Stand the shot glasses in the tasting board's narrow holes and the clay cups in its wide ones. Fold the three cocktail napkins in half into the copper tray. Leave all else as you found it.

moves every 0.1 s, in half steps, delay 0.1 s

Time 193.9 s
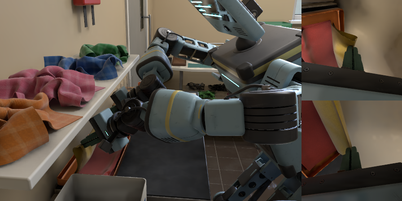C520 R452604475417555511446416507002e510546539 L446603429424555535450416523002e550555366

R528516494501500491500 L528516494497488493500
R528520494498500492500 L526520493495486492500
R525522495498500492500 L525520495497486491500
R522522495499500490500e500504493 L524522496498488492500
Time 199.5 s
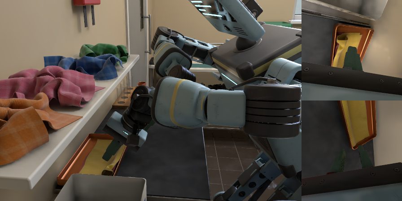C520 R487608469438578508422438510033e511544538 L462611422443582508419443510000e550552367

L489542498499500497500
L505542496
L515532495
L521522497
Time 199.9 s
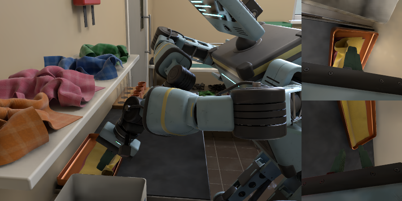C520 R487608469438578507422438510033e511544538 L458619421445583507417445511000e546555369

L516514498
L510508499
hold
hold
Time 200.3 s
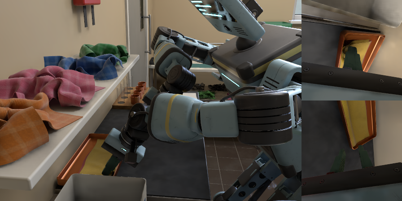C520 R487608469438578507422438510033e511544538 L462623421445583507418444510000e548556367

L500500500
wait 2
L504498500
L510496499
L517488496
L524482496
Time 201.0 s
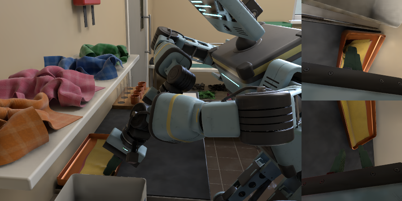C520 R487608469438578507422438510033e511544538 L463623421445583507418444511000e549556367

L531474496498500499500e521498485
L537468498499500497510
L538464501500498496509
L537462502500496493517
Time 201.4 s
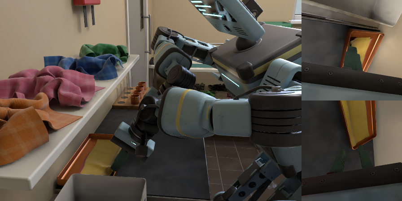C520 R487608469438578507422438510033e511544538 L469618420445583507417445511000e554555363

L538462503499496490500
L538464503499498490515
L529470502498498492500
L523476501499498494503
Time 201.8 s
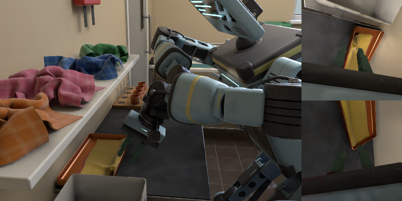C520 R487608469438578507422438510033e511544538 L478609420450587505414450509030e558550362

L516484501499498494500
L509490501
hold
L502500501
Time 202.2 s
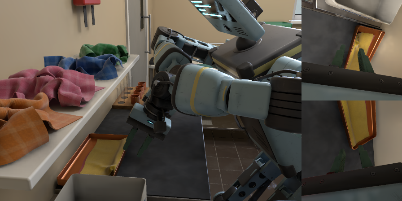C520 R487608469438578507422438510033e511544538 L482605421453588504412453508033e559548362

hold
hold
R503500502499500497500 L503500499
R505500503500498493500 L506502502499498497500
R507500507500496488500 L514502504500496493500
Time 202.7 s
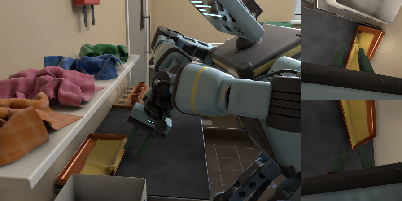C520 R487608469439579507422438510033e511544538 L483605421454589504412453508033e560548361

R512500510500494486500 L522502507500496488500
R520502513499494480500e497496524 L529502507500494486500
R525502516499492476500e495500530 L535502508499494483500e496496502
R526500519500492474500 L540504509500494481500e495498504
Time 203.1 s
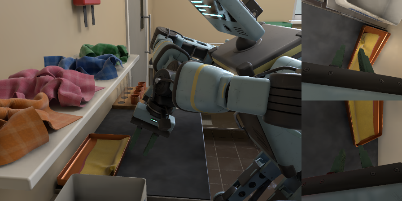C520 R490608471448585505415448508033e510544543 L487605422461592502408461505033e559547362

R526502519501492472500 L540506509501492479500e495496504
R524500518500492474500 L537502509501492479500
R525500516500492474500 L538502510500492481500
R526500519501492472500 L540504509500494481500
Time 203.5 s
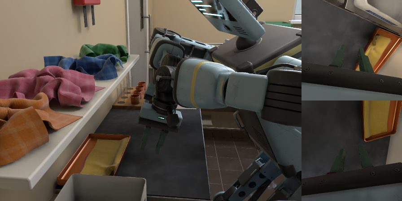C520 R496608475466594502406466502033e509546550 L496606424475597501403475500033e558546363

R526500519498492473500 L540504509500494481500
R526500519498490473500 L538502508499492480500
R526498519500490474500 L537502509500492481500
R522498514500494478500 L532502509501494484500
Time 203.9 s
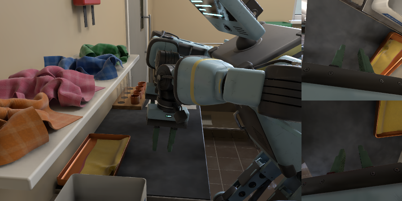C520 R501608479486599500401486495033e507550556 L505607426489599500401489495033e557544365

R517500511499496483500 L525502506501496487500
R511500509500496488500 L517500504499498490500
R506500506502498494500 L511500502499498494500
R503500502500500496500
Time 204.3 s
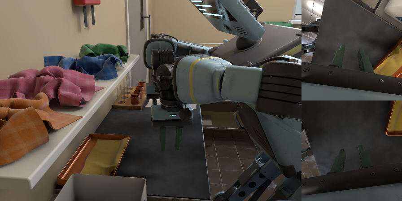C520 R505608482499600499400499491033e507552559 L510607427499600500400499491033e556543365

hold
R498500499500500500500
hold
R500500500
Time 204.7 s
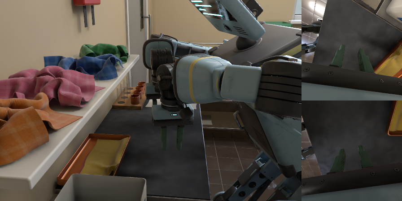C520 R506608482501600500400501491033e507553559 L511607428500600500400500491033e556543366

hold
B500499500
B499497499
B499494498
B499491497
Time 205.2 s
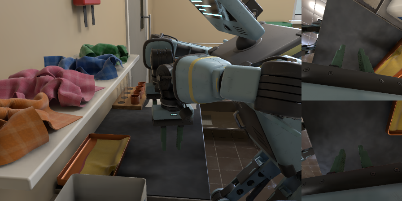C520 R506608483501600500400501491033e507553560 L511607428500600500400500491033e556543366

B498489496
B497486496
B497483495
B496480494
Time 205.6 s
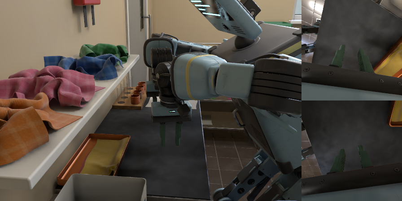C520 R506608490501600500400501492033e508553566 L510607435500600500400500492033e555543372

B496478493
B495476492
B495474492
B495471491
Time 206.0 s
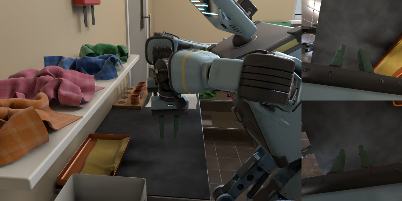C520 R507608503501600500400501494033e510553578 L510607448500600500400500494033e553543383

B494469490
B494468490
B494466490
B493465489
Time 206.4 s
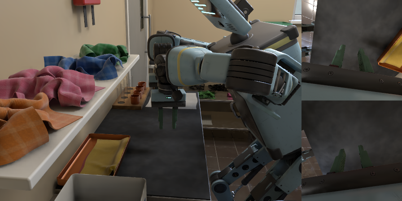C520 R509608520501600500400501497033e514553594 L510607465500600500400500497033e551543398

B493464488
B493463488
B493462488
B492462488
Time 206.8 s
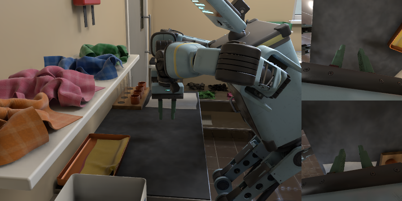C520 R511608540501600500400501501033e519553614 L511607485500600500400500501033e550543416

B492461488
B493461488
B493461488
B493462488
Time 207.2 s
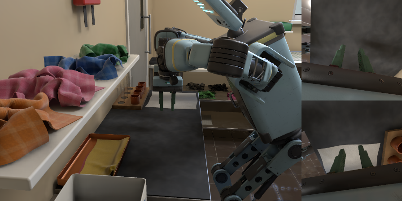C520 R515608559501600499400501504033e526553635 L512607504500600500400500504033e549543436

B493462488
B493463489
B493464489
B493466489
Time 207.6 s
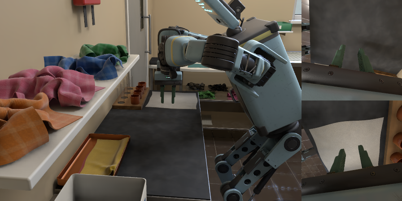C520 R519608582501600499400501508033e533553655 L515607527500600500400500508033e548543456

B493467489
B494468490
B495470491
B495472492
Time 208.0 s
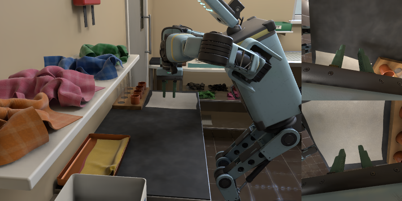C520 R524608599501600499401501511033e540553672 L517607545500600500401500511033e549543473

B495474492
B495477492
B496479493
B497482494
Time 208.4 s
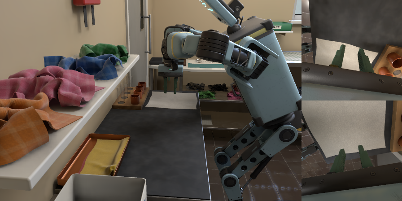C520 R527608613501600499401501514033e545553686 L520607558500600500401500514033e549543486

B497484495
B497487496
B498490497
B499492498
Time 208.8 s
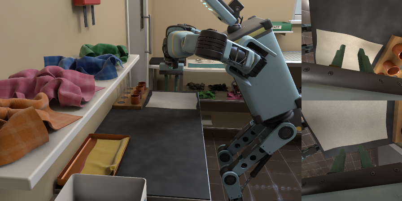C520 R530608621501600499401501515033e549553694 L521607566500600500401500515033e550543494

B499495499
hold
hold
hold
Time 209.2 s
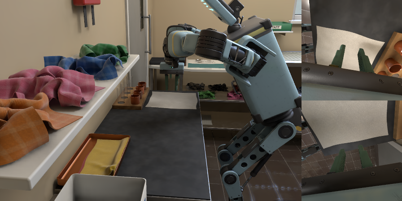C520 R530608623501600499401501516033e550553697 L522607568500600500401500515033e550543497

hold
hold
hold
hold
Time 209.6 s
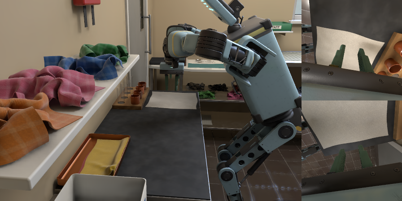C520 R530608622501600499401501516033e550553696 L522607568500600500401500515033e550543497

R498516499 L501516498
R497534498502502501500 L501532498500502500500
R497548498 L499548497
R497556498 L499556497
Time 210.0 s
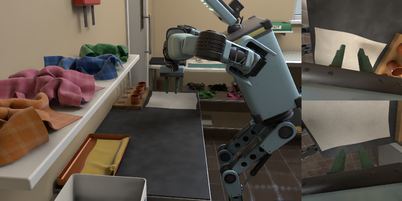C520 R530613622500600500401500516033e550554696 L522612568500600500401500516033e550544497

R497558498 L501558498
R498554499 L500552500
R498546499 L500546500
R500540500 L500540500e491520503
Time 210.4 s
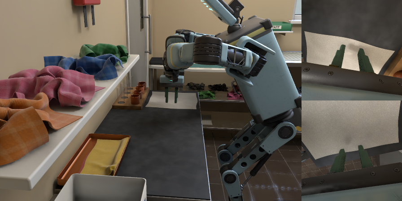C520 R529625622500600500401500516033e548561695 L522624567500600500401500516033e547548497

R500526500 L500526500e495518497
R500512500 L500512500
R500504500
R500504500 L501504498
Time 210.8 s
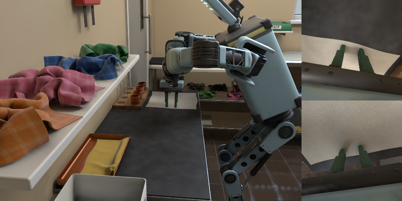C520 R529630622500600500401500516033e548564695 L522629567499600500401500516032e546551498

hold
hold
R500504500500500500492 L500506500501500498493
hold
L500504500500500500500
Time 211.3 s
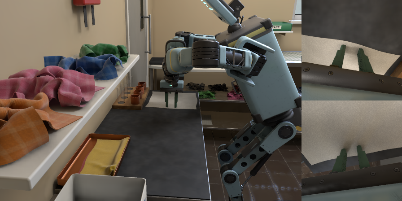C520 R530630622500600500401500516025e548564695 L522629567500600500401500516026e546552498

hold
R499504502500500500496 L498504499500500500495
hold
hold
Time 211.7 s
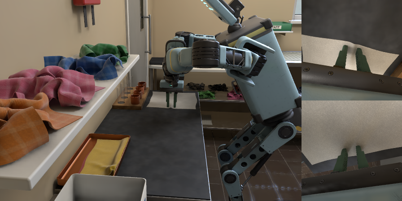C520 R530630622500600500401500516022e548564695 L522629567500600500401500516022e546552498

hold
R499504502500500500493 L500504500500500500494
hold
hold
hold
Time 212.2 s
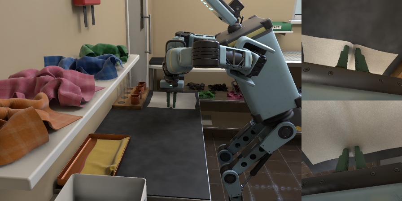C520 R530630622500600500401500516016e548564695 L522629567500600500401500516017e546552498

R497504501500500500495 L498506499500500500494
hold
hold
hold
R499504502500500500494 L500504500500500500494
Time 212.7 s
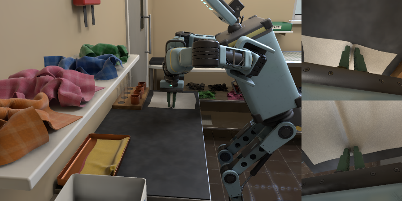C520 R530630622500600499401500516012e548565695 L522629568500600500401500516012e546552498

R499504502500500500494 L500504500500500500494
R499504502503500499495
hold
R500504500500500500500
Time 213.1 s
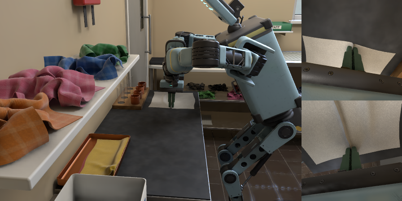C520 R529630622500600500401500516002e548565695 L522629568500600500401500516003e546551498

L501506498500500500495
hold
hold
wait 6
R503498499 L498500499
